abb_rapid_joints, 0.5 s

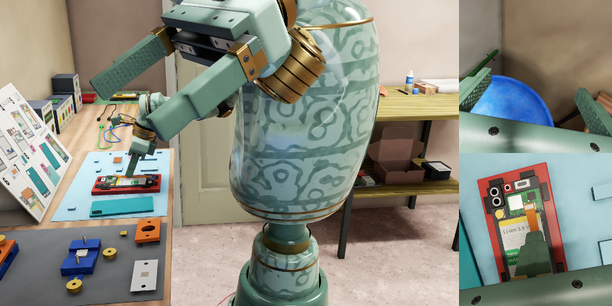R joints 33 32 -51 113 61 -107 -100, 447 -145 37, 37 6 -93, 16 -99 0, 0. L joints 133 11 67 133 66 123 -154, 201 610 451, 70 52 -50, 61 -79 3, 110. Torso joints 390. Base. Camera 113 919 531, 4 -93 -37, -100 -4 1
T_ROB_R: MoveAbsJ [33.4,31.8,-51.3,112.5,61.2,-106.6,-100.3], vmax, fine, tool0;
T_ROB_R: g_MoveTo 0.0;
T_ROB_L: MoveAbsJ [132.7,10.7,66.7,132.9,66.1,122.6,-153.9], vmax, fine, tool0;
T_ROB_L: g_MoveTo 110.0;
Set_torso [390.1];
Set_base [0.0,0.0,0.0];

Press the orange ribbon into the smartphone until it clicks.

T_ROB_R: MoveAbsJ [34.0,32.8,-49.0,113.4,64.4,-108.9,-100.8], vmax, fine, tool0;
T_ROB_L: MoveAbsJ [132.8,10.7,66.6,132.9,66.0,122.6,-154.0], vmax, fine, tool0;
